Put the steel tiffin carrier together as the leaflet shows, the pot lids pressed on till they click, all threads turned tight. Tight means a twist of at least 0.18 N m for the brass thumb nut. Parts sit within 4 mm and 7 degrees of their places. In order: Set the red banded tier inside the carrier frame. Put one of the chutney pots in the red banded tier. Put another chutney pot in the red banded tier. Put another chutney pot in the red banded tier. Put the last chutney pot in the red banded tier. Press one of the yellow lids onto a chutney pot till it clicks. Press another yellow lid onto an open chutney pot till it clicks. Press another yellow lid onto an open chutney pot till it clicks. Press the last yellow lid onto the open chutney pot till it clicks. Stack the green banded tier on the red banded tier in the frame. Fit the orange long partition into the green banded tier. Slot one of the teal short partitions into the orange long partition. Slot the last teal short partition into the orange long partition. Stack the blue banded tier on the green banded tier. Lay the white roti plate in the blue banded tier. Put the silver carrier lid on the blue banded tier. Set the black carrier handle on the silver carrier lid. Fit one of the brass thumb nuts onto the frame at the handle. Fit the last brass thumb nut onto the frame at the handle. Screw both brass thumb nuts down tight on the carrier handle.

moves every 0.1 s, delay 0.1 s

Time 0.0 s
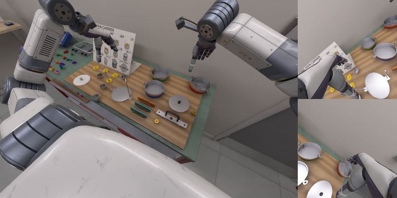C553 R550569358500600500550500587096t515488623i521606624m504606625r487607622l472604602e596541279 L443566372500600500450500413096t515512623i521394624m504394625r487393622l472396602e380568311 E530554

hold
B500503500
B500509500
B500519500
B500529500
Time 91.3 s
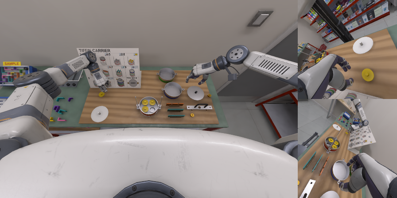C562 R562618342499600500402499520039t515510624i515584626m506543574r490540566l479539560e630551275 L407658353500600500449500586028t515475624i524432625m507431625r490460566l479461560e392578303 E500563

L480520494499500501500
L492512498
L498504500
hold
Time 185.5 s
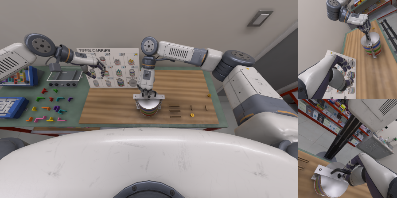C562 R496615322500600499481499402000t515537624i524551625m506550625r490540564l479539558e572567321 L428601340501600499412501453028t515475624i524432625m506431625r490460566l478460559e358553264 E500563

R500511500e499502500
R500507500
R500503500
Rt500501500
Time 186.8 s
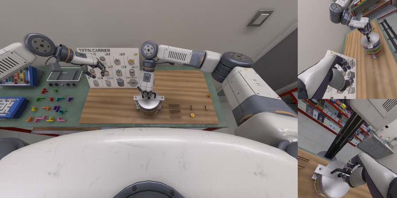C562 R496618322500600499481499402011t515532624i524557625m506557625r490540564l479539558e572568321 L428601340501600499412501453028t515475624i524432625m506431625r490460566l478460559e358553264 E500563

R505475499500502500500
R514483497500505500500t500498500
R524494495500509500500e530496491
R536507494500514500500e544501483
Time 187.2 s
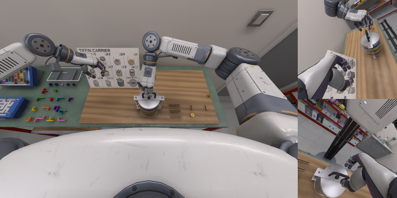C562 R499609321500600500477500403042t515518624i524575625m506575625r490540566l479539559e579564320 L428601340501600499412501453028t515475624i524432625m506431625r490460566l478460559e359553264 E500563

R545516492500518500500e554505474
R550523491499520500500e559509466
R551526490500521500500e557508461
R549529490500520500500e553506458
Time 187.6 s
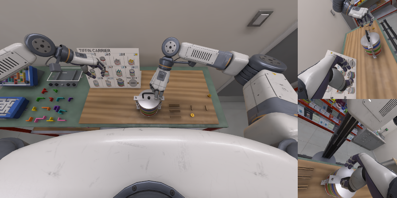C562 R516615319499600500455499411042t515518624i524575625m506575625r490540566l479539559e600567308 L428601340501600499412501453028t515475624i524432625m506431625r490460566l478460559e358553264 E500563

R548530490500520500500
R548532491500520500500
R548532491500520500500
R548534491500519500500
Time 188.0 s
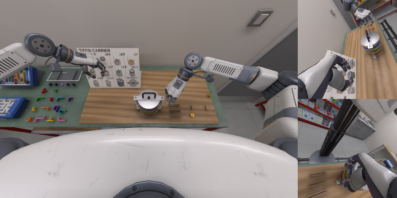C562 R535627315499600500432499426042t515518624i524575625m506575625r490540566l479539559e618568291 L428601340501600499412501453028t515475624i524432625m506431625r490460566l478460559e358553264 E500563

R547535491500519500500
R546535492500518500500
R545536492500518499500
R543537492500518499500
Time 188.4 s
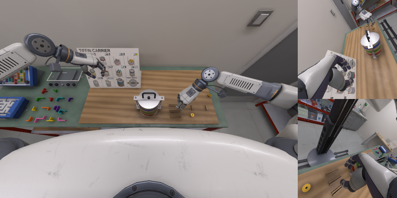C562 R553640312499600500416499446042t515518624i524575625m506575625r490540566l479539559e628567274 L428601340501600499412501453028t515475624i524432625m506431625r490460566l478460559e358553264 E500563

R542539492500517500500e512493473
R539541493500516500500
R535541494500514500500
R524535495500510500500
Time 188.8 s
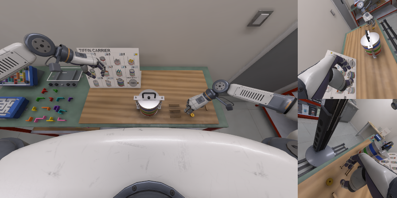C562 R567654309499600500407499464042t515518624i524575625m506575625r490540566l479539559e631565266 L428601340501600499412501453028t515475624i524432625m506431625r490460566l478460559e358553265 E500563

R514527497
R504515499
hold
hold
